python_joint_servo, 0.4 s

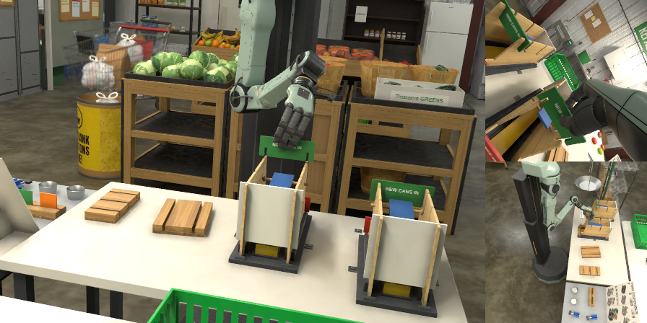R joints -62 -13 136 -40 -89 15, 368 242 249, 32 -25 -92, 86 48 17, 0, tips 22 56 146, 28 76 148, 4 71 152, -16 78 145. Torso joints 780. Base. Camera 1723 783 624, -86 -43 -29, -46 88 7
arm.servo_j([-1.086, -0.224, 2.378, -0.693, -1.551, 0.270])
arm.gripper.move(0.000)
arm.move_thumb(0.022, 0.056, 0.146)
arm.move_index(0.028, 0.076, 0.148)
arm.move_middle(0.004, 0.071, 0.152)
arm.move_ring(-0.016, 0.078, 0.145)
torso.move(0.780)
base.move(0.000, 0.000, 0.000)

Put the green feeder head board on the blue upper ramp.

arm.servo_j([-1.086, -0.237, 2.355, -0.693, -1.523, 0.293])
arm.move_thumb(0.027, 0.086, 0.128)
arm.move_index(0.027, 0.057, 0.141)
arm.move_middle(0.005, 0.060, 0.148)
